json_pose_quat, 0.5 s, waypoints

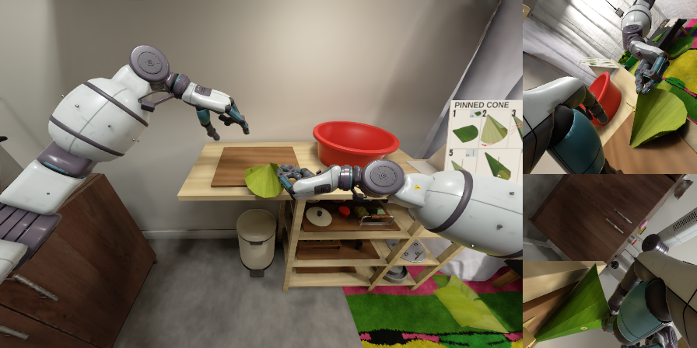R 718 -67 94, 83 55 -3, -54 80 -27, 0, tips 21 50 152, 25 65 154, 9 56 78. L 804 101 183, 31 -28 -91, 14 96 -25, 57, tips 21 -5 153, 21 -110 154, 9 -54 93. Base. Head 0 36. Camera 267 0 403, 81 0 -58, 0 -100 0
{"right": {"position": [0.718, -0.067, 0.094], "rotation": [0.687, -0.298, 0.654, 0.110], "gripper": 0.000, "thumb": [0.021, 0.050, 0.152], "index": [0.025, 0.065, 0.154], "middle": [0.009, 0.056, 0.078]}, "left": {"position": [0.804, 0.101, 0.183], "rotation": [0.166, 0.046, 0.975, -0.138], "gripper": 0.057, "thumb": [0.021, -0.005, 0.153], "index": [0.021, -0.110, 0.154], "middle": [0.009, -0.054, 0.093]}, "base": [0.000, 0.000, 0.000], "head": [0.000, 0.620]}

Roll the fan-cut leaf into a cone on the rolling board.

{"right": {"position": [0.695, -0.093, 0.091], "rotation": [0.691, -0.278, 0.653, 0.141], "thumb": [0.027, 0.074, 0.142], "index": [0.030, 0.041, 0.143]}, "left": {"position": [0.819, 0.050, 0.191], "rotation": [0.147, -0.098, 0.976, -0.127], "gripper": 0.029, "thumb": [0.024, -0.024, 0.133], "index": [0.025, -0.089, 0.135], "middle": [0.009, -0.055, 0.092]}}
